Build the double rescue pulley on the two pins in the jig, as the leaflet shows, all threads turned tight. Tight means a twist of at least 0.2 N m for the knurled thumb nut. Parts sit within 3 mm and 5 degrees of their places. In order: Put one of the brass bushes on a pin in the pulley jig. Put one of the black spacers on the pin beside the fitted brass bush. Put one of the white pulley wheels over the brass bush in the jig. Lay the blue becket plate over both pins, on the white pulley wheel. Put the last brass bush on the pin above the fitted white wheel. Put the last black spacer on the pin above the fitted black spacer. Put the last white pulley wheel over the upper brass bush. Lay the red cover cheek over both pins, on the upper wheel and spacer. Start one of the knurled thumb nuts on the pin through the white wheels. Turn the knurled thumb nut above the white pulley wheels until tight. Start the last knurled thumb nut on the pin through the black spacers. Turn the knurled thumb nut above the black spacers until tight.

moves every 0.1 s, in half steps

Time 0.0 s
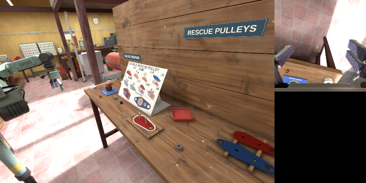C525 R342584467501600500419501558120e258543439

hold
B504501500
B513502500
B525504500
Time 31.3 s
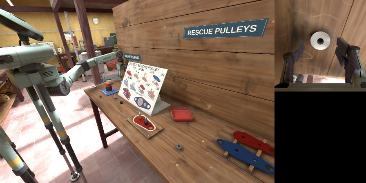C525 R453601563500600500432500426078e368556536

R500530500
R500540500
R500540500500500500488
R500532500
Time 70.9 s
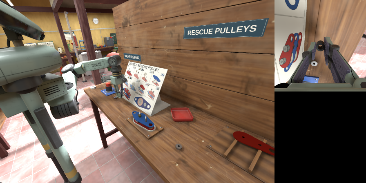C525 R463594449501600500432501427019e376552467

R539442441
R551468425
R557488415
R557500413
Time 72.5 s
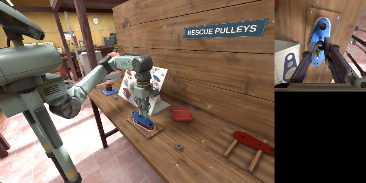C525 R505591384500600500432500427019e449541454

hold
hold
hold
R500504502
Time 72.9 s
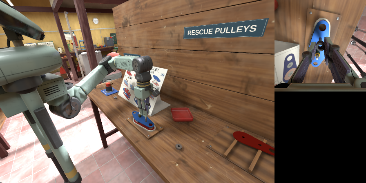C525 R505591384500600500432500427019e450541454

R499508502
R498514500
R500516500
R500522500
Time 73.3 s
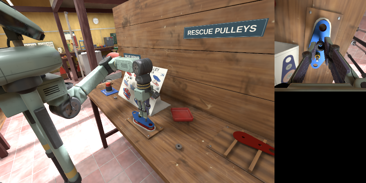C525 R505594384500600500432500427019e450542454

R500526500
R500532500
R500532500
R500524500
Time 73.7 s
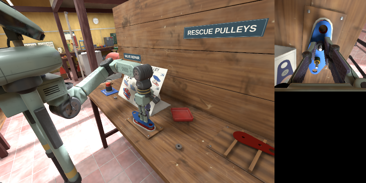C525 R505601384500600500432500427019e450545455

R500514500
hold
R500502500
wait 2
R500500500500500500512
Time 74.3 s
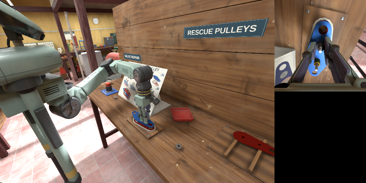C525 R505602384500600500432500427019e450546456

hold
hold
hold
hold
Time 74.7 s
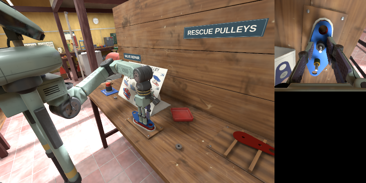C525 R505602384500600500432500427031e450546456

hold
R500486500500500500540
R500460500500500500540
R488440511500500500540
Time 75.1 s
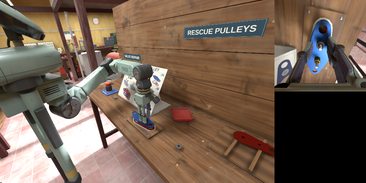C525 R505598384500600500432500427039e450544455

R468436527500500500540
R446450547
R429476563
R419494572
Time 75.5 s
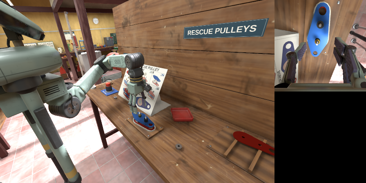C525 R495588393501600500432500427073e437541461

R416500575
R417500573e397536541
R415502573e381522528
R417502573e370506514
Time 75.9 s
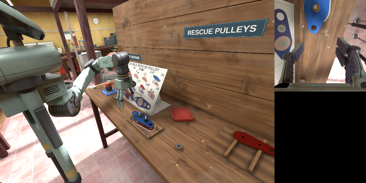C525 R477588409501600500432500427079e413547470

R415500573e360498500
R415500573e361504490
R417502573e364504477
R416502575e361504465
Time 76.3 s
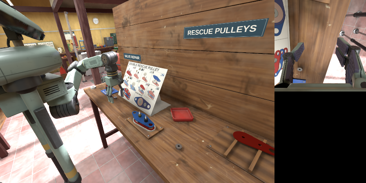C525 R460588425501600500432500427079e383548468

R417500573e368498451
R419500572e375494439
R418500574e384498432
R418500574e397496427
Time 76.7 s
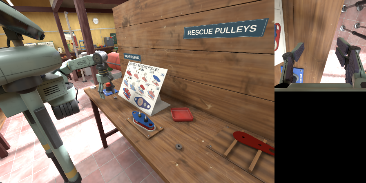C525 R442588440501600500432500427079e355549456

R418500576e412490423
R423500577e429494431
R426500581e443492436
R430500582500500502500e458492449
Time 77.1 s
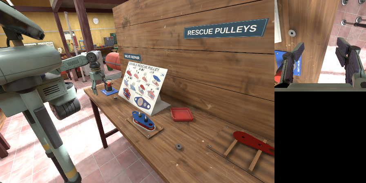C525 R425588457501600500432500427079e339548441

R431500586e470500462
R431500588e479488464
R436500590e487486474
R439500592
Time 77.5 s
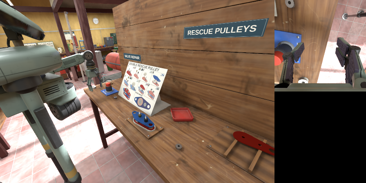C525 R411588476501600499432500427079e333546434

R444500595
R446500598
R450500597
R451500599
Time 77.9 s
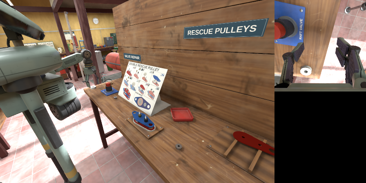C525 R398587496501600499432500427079e334549437

R453502601
R453502601
R455500600
R456502602
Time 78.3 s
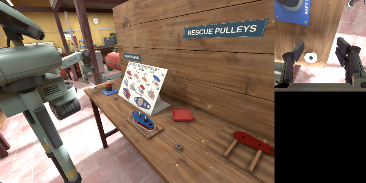C525 R388588517501600499432500427079e341551444

R458508602
R461526592
R466548579
R479560555
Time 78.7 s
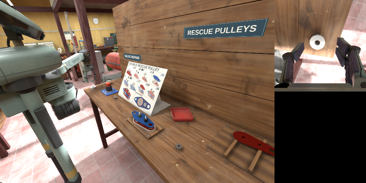C525 R379593536501600499432500427079e350554454

R491558531
R501542512
hold
R502504501
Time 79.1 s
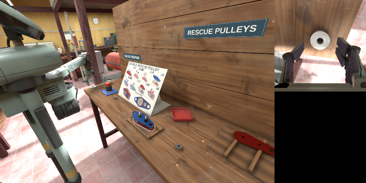C525 R377601540500600500432500427079e350558455

hold
hold
hold
R502500500
hold
R502500500
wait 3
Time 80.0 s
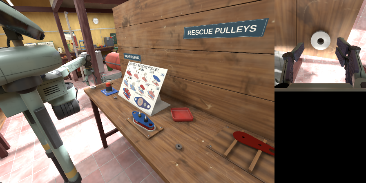C525 R378601540500600500432500427079e350558455

R500514500
R500530500
R498542500
R498542500500500500488
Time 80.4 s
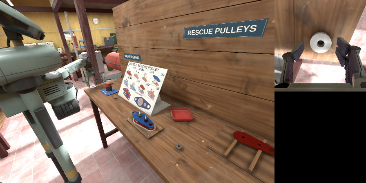C525 R378607540500600500432500427079e349560455

R500534498
R500522500
R500510500
hold
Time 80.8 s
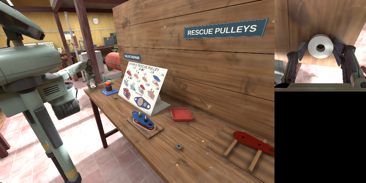C525 R378612540500600500432500427067e348563455

hold
R500500500500500500480
hold
hold
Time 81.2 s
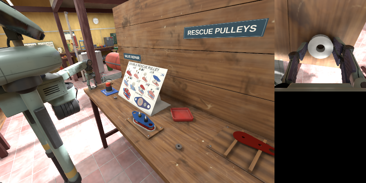C525 R378612540500600500432500427059e348563455

hold
hold
hold
hold
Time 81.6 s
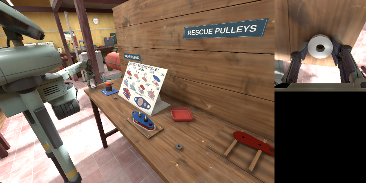C525 R378612540500600500432500427056e348563455

hold
hold
hold
R500480500
R500458500
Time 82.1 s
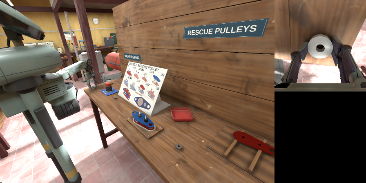C525 R378609540500600500432500427056e349562455

R498434500
R495422497
R490420492
R484428487
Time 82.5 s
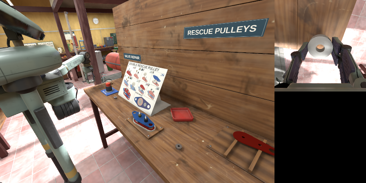C525 R376593538500600500432500427056e351555455

R480454485
R480478485
R485492489
hold
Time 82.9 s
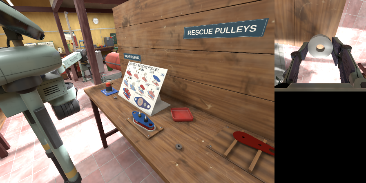C525 R373589536500600500432500427056e349551452

hold
hold
B500498500
B498495500
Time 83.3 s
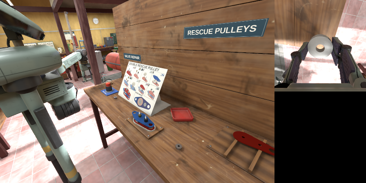C525 R373589536500600500432500427056e349551452

B497490500
B496485500
B494480500
B492476500
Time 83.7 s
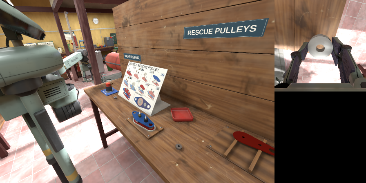C525 R377589530500600500432500427056e353551447

B491472500
B490467500
B490465500
B489461500
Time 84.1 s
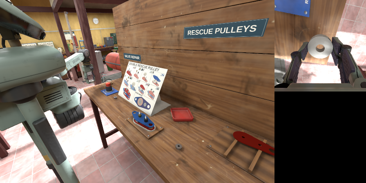C525 R386589518500600500432500427056e361551436

B488459500
B487458500
B487457500
B487456500
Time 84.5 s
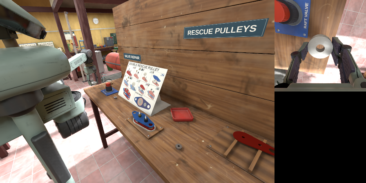C525 R398589503500600500432500427056e372551421

B487456500
B487458500
B487458500
B488460500
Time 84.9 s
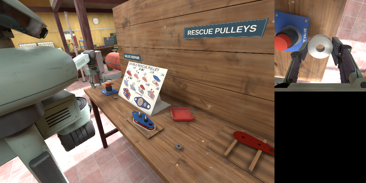C525 R409589488500600500432500427056e384551406

B489463500
R500500500 B490467500
B491470500
B493475500
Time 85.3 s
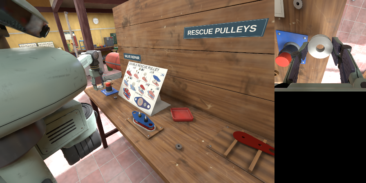C525 R418588476500600500432500427055e393551394

B494479499
B495484500
B496489500
B498494500
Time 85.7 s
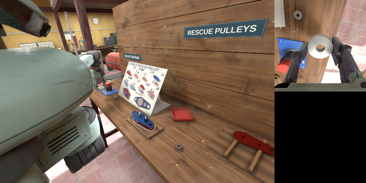C525 R422589471500600500432500427055e398551388

hold
hold
hold
hold
hold
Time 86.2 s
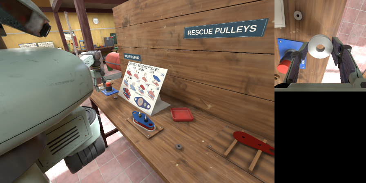C525 R422589471500600500432500427055e398551387

R520500481
R541500457
R562500435
R572500426
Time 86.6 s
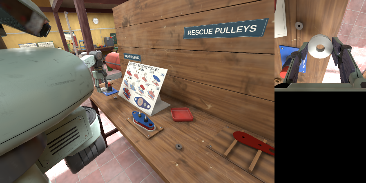C525 R430589463500600501432500427055e394551383

R579500420
R580500418
R582500417
R582500417
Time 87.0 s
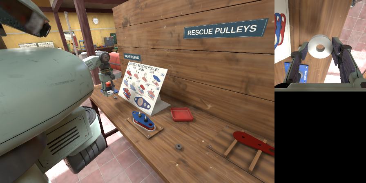C525 R447589446500600501432500427055e390550379

R580500418
R580500418
R581498420
R582498417
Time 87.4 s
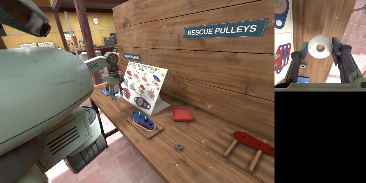C525 R464589428500600501432500427055e391548379

R580500418
R580500418
R581500420
R581500420e540470521
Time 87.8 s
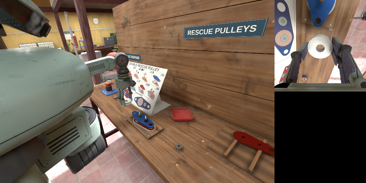C525 R478589413500600500432500427055e397544382

R579502420
R574506424
R556512443e538502529
R536516464e527526532
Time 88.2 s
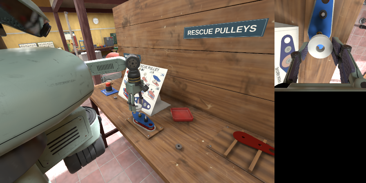C525 R495590396499600500432500427055e406539387

R518512483e516526523
R507504494
hold
R500500500
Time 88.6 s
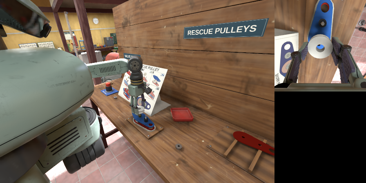C525 R497592393500600500432500427055e408542390

hold
hold
hold
R499500502
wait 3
R500500502
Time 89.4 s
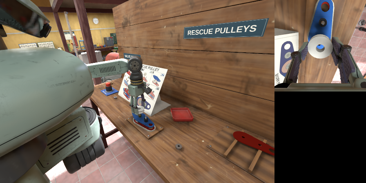C525 R497592394500600500432500427055e408542390

R501500506
R501508504
R500518502
R500522500
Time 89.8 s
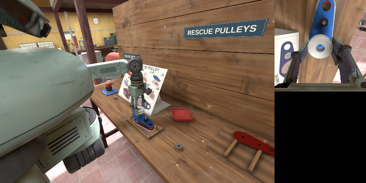C525 R497594394500600500432500427055e408543391

R500522500
R500516500502500500500
R500510500
hold
